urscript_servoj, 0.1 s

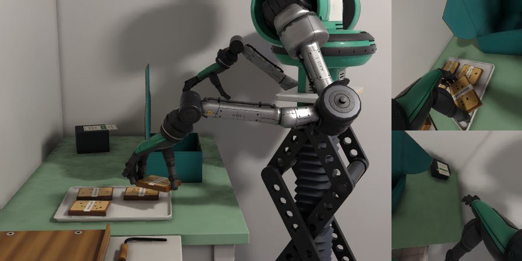R joints 4 13 -22 129 0 -92 21, 404 -109 173, 1 -1 -100, 100 9 1, 96, tips 15 -36 106, 21 130 107, 4 130 109, -13 131 105, -31 125 83. L joints -38 16 47 117 58 -64 -36, 239 484 71, 1 0 -100, -100 3 -1, 86, tips 15 7 124, 21 -95 126, 4 -95 125, -13 -94 121, -28 -106 101. Torso joints 406. Base. Camera -393 1464 460, 46 -86 -22, -88 -47 0
servoj([0.0684, 0.2192, -0.3897, 2.2535, -0.0016, -1.6070, 0.3645]) # right
rq_move(0) # right
set_thumb([0.015, -0.036, 0.106]) # right
set_index([0.021, 0.130, 0.107]) # right
set_middle([0.004, 0.130, 0.109]) # right
set_ring([-0.013, 0.131, 0.105]) # right
set_little([-0.031, 0.125, 0.083]) # right
servoj([-0.6638, 0.2786, 0.8172, 2.0486, 1.0127, -1.1221, -0.6206]) # left
rq_move(25) # left
set_thumb([0.015, 0.007, 0.124]) # left
set_index([0.021, -0.095, 0.126]) # left
set_middle([0.004, -0.095, 0.125]) # left
set_ring([-0.013, -0.094, 0.121]) # left
set_little([-0.028, -0.106, 0.101]) # left
set_torso([0.406])
set_base([0.000, 0.000, 0.0000])

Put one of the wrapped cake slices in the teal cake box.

servoj([0.0702, 0.2181, -0.3908, 2.2518, -0.0024, -1.6072, 0.3647]) # right
set_middle([0.004, 0.129, 0.109]) # right
set_ring([-0.013, 0.130, 0.105]) # right
set_little([-0.031, 0.125, 0.084]) # right
servoj([-0.7457, 0.2817, 0.8003, 2.1842, 1.1193, -1.1898, -0.7236]) # left
rq_move(64) # left
set_thumb([0.014, -0.004, 0.126]) # left
set_index([0.021, -0.089, 0.126]) # left
set_middle([0.004, -0.090, 0.125]) # left
set_ring([-0.013, -0.091, 0.121]) # left
set_little([-0.028, -0.105, 0.102]) # left
